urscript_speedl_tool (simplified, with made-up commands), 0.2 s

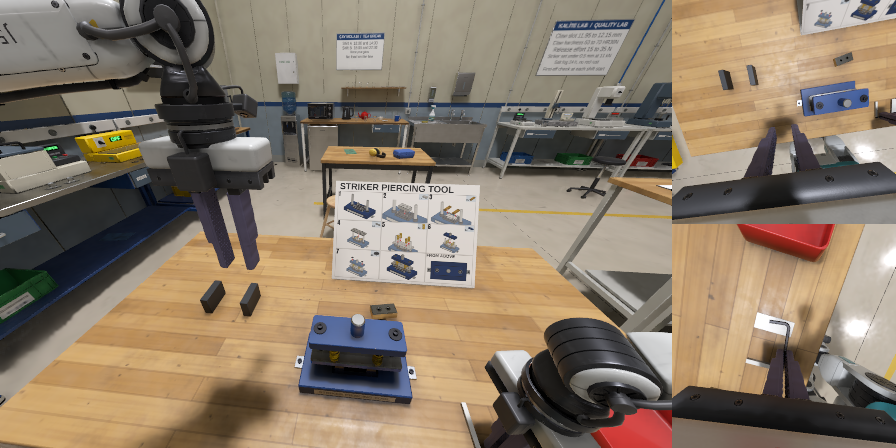R 255 486 122, 0 100 0, 4 0 -100, 5. L -143 212 260, 0 100 0, 99 0 -11, 29. Base. Camera 500, 0 51 86, 100 0 0

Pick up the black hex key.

right: speedl(in_tool([0.000, 0.000, -0.039, 0.00, 0.00, 0.00]), a=5)
right: rq_move(255)
left: speedl(in_tool([0.000, 0.000, 0.000, 0.00, 0.00, 0.00]), a=5)
left: rq_move(198)
set_base([0.000, 0.000, 0.00])
